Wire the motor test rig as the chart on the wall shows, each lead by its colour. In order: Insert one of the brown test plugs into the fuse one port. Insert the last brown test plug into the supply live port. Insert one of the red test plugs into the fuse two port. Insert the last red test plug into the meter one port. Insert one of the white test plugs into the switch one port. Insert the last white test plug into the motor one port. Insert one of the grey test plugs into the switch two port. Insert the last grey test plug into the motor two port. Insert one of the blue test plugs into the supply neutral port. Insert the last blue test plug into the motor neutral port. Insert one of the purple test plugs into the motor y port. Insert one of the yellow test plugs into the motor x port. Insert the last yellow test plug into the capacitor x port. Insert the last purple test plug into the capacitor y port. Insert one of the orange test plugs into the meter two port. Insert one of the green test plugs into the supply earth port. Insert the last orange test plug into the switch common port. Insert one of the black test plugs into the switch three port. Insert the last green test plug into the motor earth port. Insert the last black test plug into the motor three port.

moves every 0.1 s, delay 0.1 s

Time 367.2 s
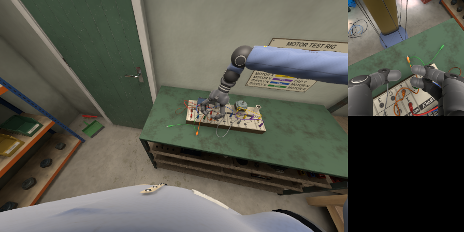C552 R554648361482595474415498552020t500478658i515521660m485521660e653542322

R492498491518450494500
R493498492518450498500
R493499492515451502500e505491495
R494499491512451504500e513494488
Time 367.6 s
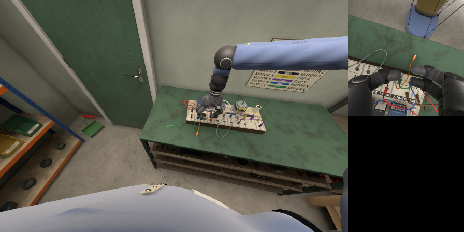C552 R552648359500600495402499478020t500478658i515521660m485521660e648534326

R494498492509454505500e515491485
R493499493506456505500e514487485
R493500494504457505500e513492486
R494501495502456504500e511499489
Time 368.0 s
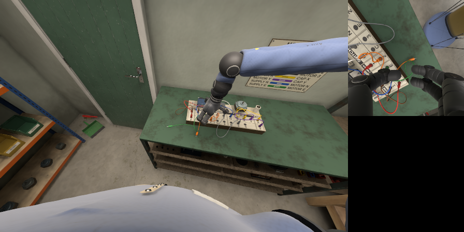C552 R549648356493600505441500419020t500478658i515521660m485521660e653530321

R494502494501456503500e506503494
R493505494500455502500e501503500
R493507494500454501500e496503505
R491512493500454500500e490504511
